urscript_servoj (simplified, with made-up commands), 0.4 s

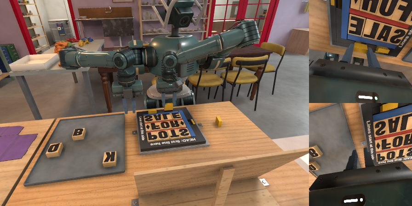R joints 110 64 -97 120 -76 96 -125, 377 -261 111, 0 0 -100, -2 100 0, 20. L joints 117 -1 -102 108 -66 70 -77, 286 -81 72, 0 0 -100, 2 -100 0, 39. Torso joints 318. Base. Camera 978 -230 482, -86 10 -50, 13 99 -2
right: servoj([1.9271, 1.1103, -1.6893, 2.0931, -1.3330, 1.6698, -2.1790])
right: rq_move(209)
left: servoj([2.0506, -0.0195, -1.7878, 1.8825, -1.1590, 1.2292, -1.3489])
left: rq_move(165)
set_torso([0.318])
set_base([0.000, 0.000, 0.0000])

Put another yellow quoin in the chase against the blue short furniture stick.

right: servoj([1.9255, 1.1102, -1.6903, 2.0904, -1.3341, 1.6688, -2.1816])
left: servoj([2.0076, -0.0402, -1.8332, 1.8835, -1.2060, 1.1931, -1.3406])
left: rq_move(184)
set_base([0.000, 0.000, -0.0001])
